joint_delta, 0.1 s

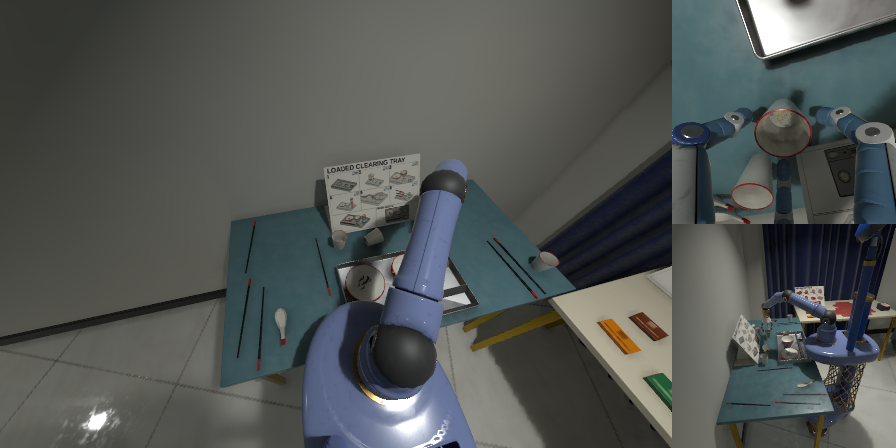R joints 33 65 -17 61 17 57 -95, 509 -403 855, -1 -1 -100, 71 70 -2, 78, tips 0 -47 147, 41 23 146, -41 23 146. Torso joints 583. Base. Camera 14 133 1601, 61 -14 -78, -23 -97 0

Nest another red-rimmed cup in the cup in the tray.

R501505501498500495500501t500500500i500500500m500500500 B500500500
